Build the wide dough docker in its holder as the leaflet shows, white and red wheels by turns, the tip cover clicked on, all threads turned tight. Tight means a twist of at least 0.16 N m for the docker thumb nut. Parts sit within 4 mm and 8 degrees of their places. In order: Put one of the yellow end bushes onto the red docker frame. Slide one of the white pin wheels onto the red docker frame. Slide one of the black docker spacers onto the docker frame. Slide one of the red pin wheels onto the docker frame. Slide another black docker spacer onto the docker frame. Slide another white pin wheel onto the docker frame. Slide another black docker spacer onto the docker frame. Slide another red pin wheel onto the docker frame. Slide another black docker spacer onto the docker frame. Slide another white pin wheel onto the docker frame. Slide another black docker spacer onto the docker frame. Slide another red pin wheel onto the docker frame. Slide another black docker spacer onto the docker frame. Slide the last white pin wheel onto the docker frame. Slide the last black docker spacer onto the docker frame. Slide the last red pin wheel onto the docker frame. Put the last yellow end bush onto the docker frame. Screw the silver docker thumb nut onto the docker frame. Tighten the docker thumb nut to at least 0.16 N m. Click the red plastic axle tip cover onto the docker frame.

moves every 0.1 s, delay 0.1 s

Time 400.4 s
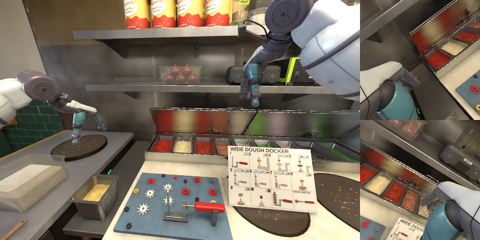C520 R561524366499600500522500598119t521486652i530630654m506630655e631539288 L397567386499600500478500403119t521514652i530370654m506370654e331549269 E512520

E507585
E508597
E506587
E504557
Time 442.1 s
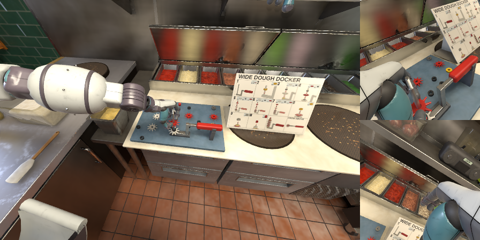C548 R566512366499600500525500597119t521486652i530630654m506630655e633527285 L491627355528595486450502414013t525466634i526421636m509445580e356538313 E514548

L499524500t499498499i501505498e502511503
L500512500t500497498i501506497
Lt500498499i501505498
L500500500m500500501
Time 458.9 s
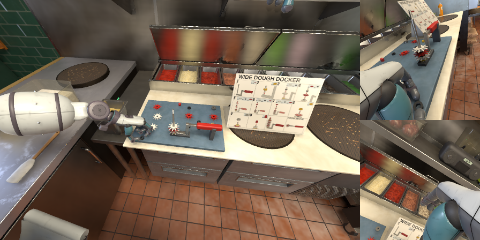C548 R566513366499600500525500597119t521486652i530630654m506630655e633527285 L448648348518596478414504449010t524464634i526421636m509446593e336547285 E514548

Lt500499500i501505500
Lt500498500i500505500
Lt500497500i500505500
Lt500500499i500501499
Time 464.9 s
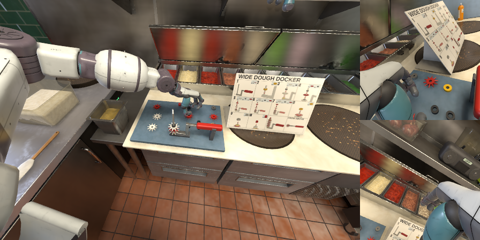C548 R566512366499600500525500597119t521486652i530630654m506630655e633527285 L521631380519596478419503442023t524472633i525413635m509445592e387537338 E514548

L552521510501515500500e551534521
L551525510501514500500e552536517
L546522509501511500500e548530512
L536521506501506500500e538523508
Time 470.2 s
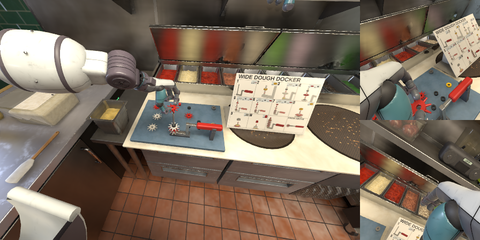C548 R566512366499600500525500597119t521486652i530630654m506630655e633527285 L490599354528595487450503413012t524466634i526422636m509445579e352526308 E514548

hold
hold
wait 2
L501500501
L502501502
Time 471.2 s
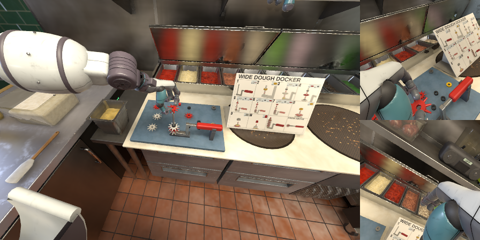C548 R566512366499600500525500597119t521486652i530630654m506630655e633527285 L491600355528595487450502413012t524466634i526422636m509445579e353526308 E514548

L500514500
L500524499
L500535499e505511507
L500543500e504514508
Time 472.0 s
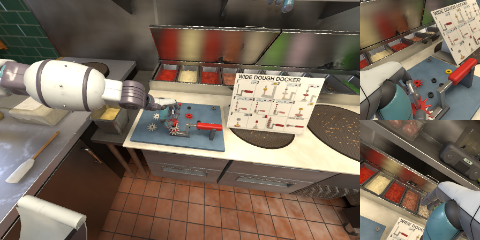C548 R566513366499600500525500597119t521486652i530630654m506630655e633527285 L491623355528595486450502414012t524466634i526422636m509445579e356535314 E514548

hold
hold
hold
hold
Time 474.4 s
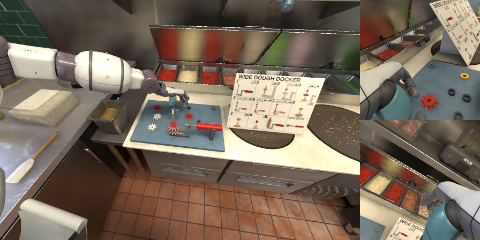C548 R566512366499600500526500597119t521486652i530630654m506630655e633527285 L500632386523596482431503428018t524469633i525416635m509446592e375535330 E514548

L526526540501510500500
L523524535501508500500
L518521527e527525512
L511514517502501500500e518513507
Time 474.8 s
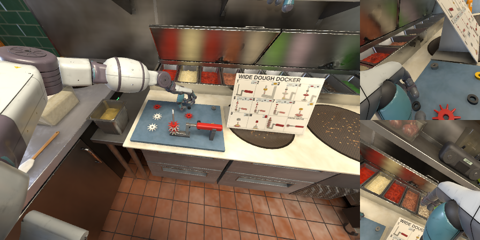C548 R566512366499600500525500597119t521486652i530630654m506630655e633527285 L513642403520596479420503440017t524468633i525416635m509446592e391549339 E514548

L504506506e507505503
Le500501500
L498501499
hold
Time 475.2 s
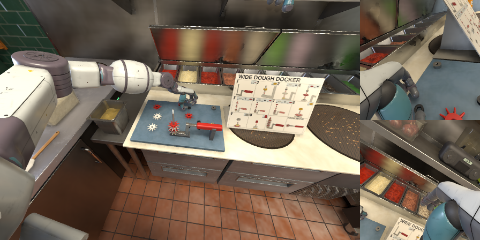C548 R566512366499600500525500597119t521486652i530630654m506630655e633527285 L515645407520596480420504440017t524468633i525416635m509446592e396553342 E514548

L499504501t500497500i500504500
L499508500t500495500i500505500
L499507500i501505500
L499504500i501505500
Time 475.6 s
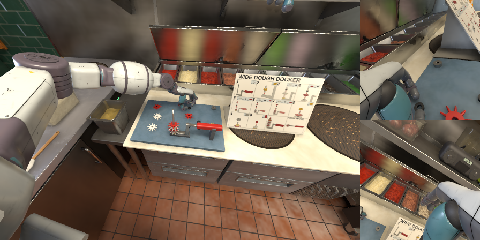C548 R566513366499600500525500597119t521486652i530630654m506630655e633527285 L514647407520596480420504440012t524465634i526420635m509446592e396554341 E514548

L500500500t500498500i501505500
Li500505500
Lt500498500i500505500
Lt500497500i500505500
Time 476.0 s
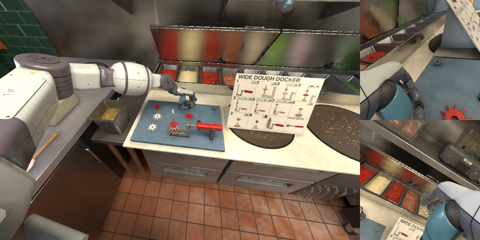C548 R566512366499600500525500597119t521486652i530630654m506630655e633527285 L514647407520596481420504440007t524462634i527425636m509446592e396554342 E514548

Lt500499499i500502499
Lt501496497i501504497m500500497
Lt501493496i502506495m500501496
Li501507496m500500496
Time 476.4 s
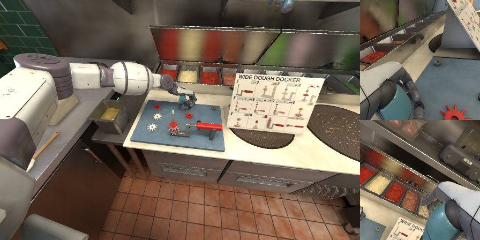C548 R566513366499600500525500597119t521486652i530630654m506630655e633527285 L514647407520596481420504440006t524462633i527426636m509446592e396554342 E514548

L498494498t500492497i501508496m500500496e497494500
L495482494m500500496e491485497
L491470487500498499500m500500496e482474493
L487461479499495499500m500500496
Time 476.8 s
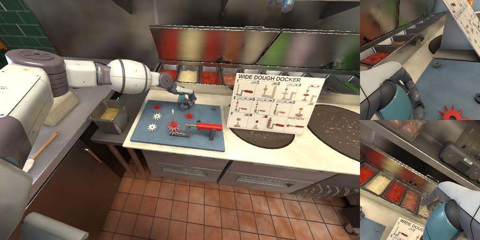C548 R566512366499600500525500597119t521486652i530630654m506630655e633527285 L513643405520596481420504440006t524462633i527426635m509446585e394551341 E514548

L482460473499493500500
L481459472499491500500m500500496
L481459472499491500500e471461479
L480460473498491500500e471467477
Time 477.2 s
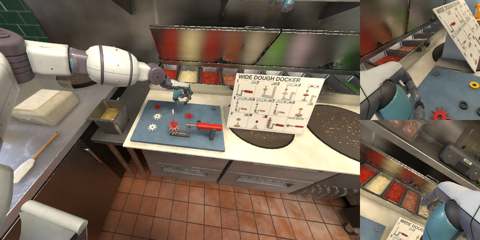C548 R566512366499600500525500597119t521486652i530630654m506630655e633527285 L506626395523596483428505431006t524462633i527426635m509446580e383535335 E514548

L480460472498491500500m500498499e469474474
L481463469498491500500
L483467464499491500500
L485472458499490500500
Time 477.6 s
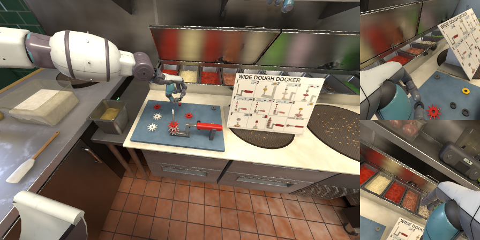C548 R566513366499600500525500597119t521486652i530630654m506630655e633527285 L497609382527595485438505421007t524462633i527426635m509444579e369524324 E514548

L487478454499491500500e471499472
L488483452499492500500e475503474
L491488456499495500500e480504478
L494495465499497501500
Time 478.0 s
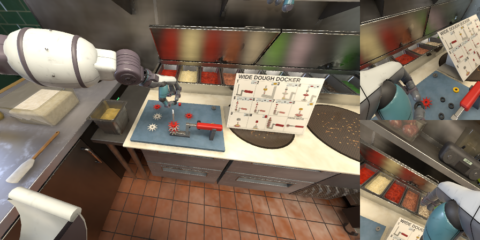C548 R566512366499600500525500597119t521486652i530630654m506630655e633527285 L492601365529595488448505415007t524462633i527426635m509444579e356524312 E514548

L497498478
L499502490
L500501498
hold
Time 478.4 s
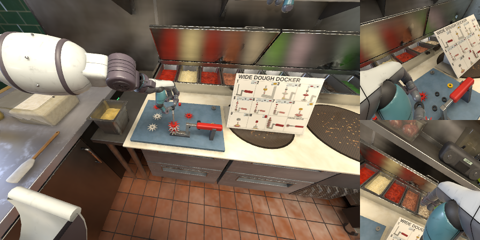C548 R566512366499600500525500597119t521486652i530630654m506630655e633527285 L490600355529595489451505413007t524462633i527426635m509444579e352526308 E514548

hold
L500501501
L501503502
L501505503
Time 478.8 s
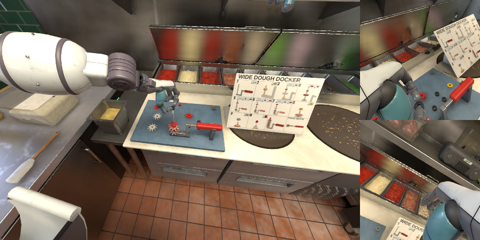C548 R566512366499600500525500597119t521486652i530630654m506630655e633527285 L490600355529595488450504413007t524462633i527426635m509444579e352526308 E514548

L501507503
L501510502
L500514500
L499523499
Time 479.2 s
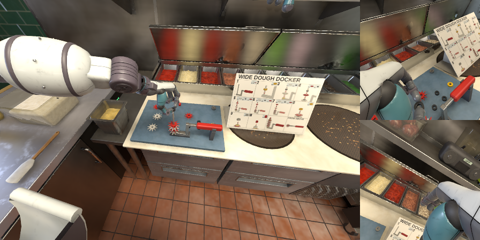C548 R566512366499600500525500597119t521486652i530630654m506630655e633527285 L491603356529595488450504413007t524462633i527426635m509444579e353527309 E514548

L499532500e503511506
L500539500e504512508
L501540500e504517508
L501533500500500499500e504516506
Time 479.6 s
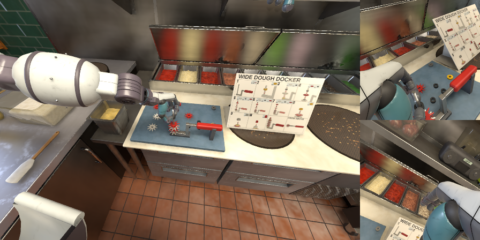C548 R566512366499600500525500597119t521486652i530630654m506630655e633527285 L491615356528595488450504413007t524462633i527426635m509444579e355531312 E514548

L500523500e503511504
L500512500
hold
L500500500
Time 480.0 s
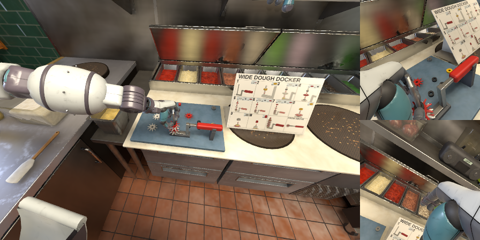C548 R566512366499600500525500597119t521486652i530630654m506630655e633527285 L491626356529595488450504413007t524462633i527426635m509444579e356536314 E514548

hold
Lt500494498i501507497
L500501500t500498499i500502499
L499500500t500501500i500499500
L493494502
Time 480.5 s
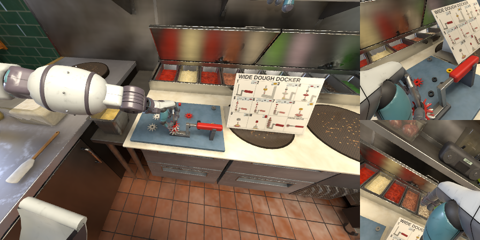C548 R566512366499600500525500597119t521486652i530630654m506630655e633527285 L491626356529595488450504413007t524462633i527426635m509444579e356536314 E514548

L486490504500502501500t500502500i500498500
L476496507500505501500t500503500i499495500m500501505e484500481
L468507510500508501500t500506500i499492500m500500507e481510477
L462521513500510501500t500509502i499490500m500500507e483515478
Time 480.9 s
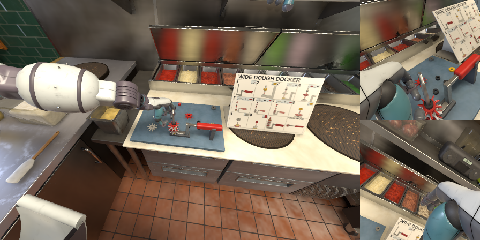C548 R566512366499600500525500597119t521486652i530630654m506630655e633527285 L485624357528595487447504415010t524464633i526424635m509444580e352535309 E514548

L461529515500512501500t500507501i499492500m500500507e485515481
L462534514500512501500t500502500m500501506
L465536512501512502500m499501505
L472530511501509501500
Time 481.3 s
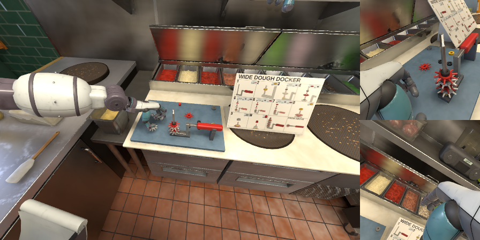C548 R566512366499600500525500597119t521486652i530630654m506630655e633527285 L467637363523596483433503426022t524472634i525413635m509445591e346541301 E514548

L480523508e498513496
L489514503500501501500
hold
hold
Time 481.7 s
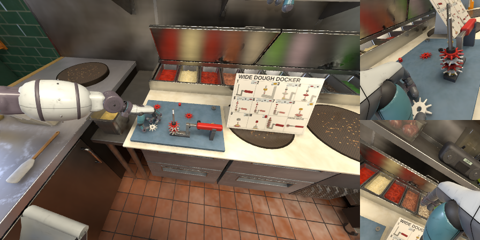C548 R566512366499600500525500597119t521486652i530630654m506630655e633527285 L460645366521596482428502430022t524471634i525413635m508446592e345545300 E514548

L500500500
L500501500t500498500i500502500
L499504500t500495500i501505500
L499507499500501500500i501505500
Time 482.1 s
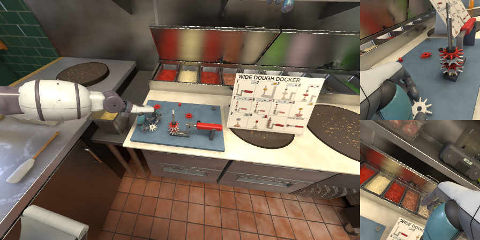C548 R566513366499600500525500597119t521486652i530630654m506630655e633527285 L460646366521596482428502430020t524470634i525414635m508446592e344545300 E514548

L500506499i501505500
Lt500498500i500505500
Li500505500
Lt500498500i500505500
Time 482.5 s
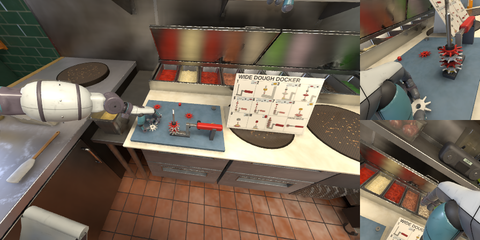C548 R566512366499600500525500597119t521486652i530630654m506630655e633527285 L460647366521596482428502431013t524466633i526420635m508446592e345546300 E514548

Lt500496500i500500499
L500502500t500499499i500502499
Lt501496498i501504498m501500498
Lt500494498i501508497m501500496
Lt500493498i501509497
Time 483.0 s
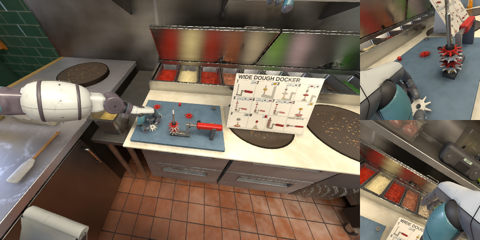C548 R566513366499600500525500597119t521486652i530630654m506630655e633527285 L460647366521596482428502431013t524466633i526420635m508446592e345546300 E514548

L501499500m500500496
L502488499m500500496
L505474498500499500500m500500496
L509460496500497499500t501492497m500500496
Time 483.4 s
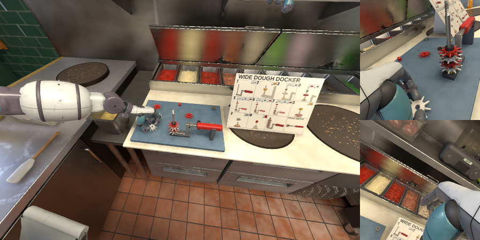C548 R566513366499600500525500597119t521486652i530630654m506630655e633527285 L460645365521596482428502431012t524466634i526422635m509445586e344546299 E514548

L514453492499495499500m500500496
L518450491499493500500m500500496e496488494
L521451491499492500500m500500497e497486497
L523452491499492499500m500499497
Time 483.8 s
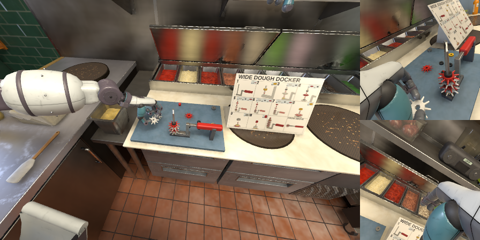C548 R566512366499600500525500597119t521486652i530630654m506630655e633527285 L466627363523596483433502426012t524466634i526422635m509445581e342542296 E514548

L523454490499492499500
L525454490499491499500
L528458489499492499500
L531468489499494500500e514485520
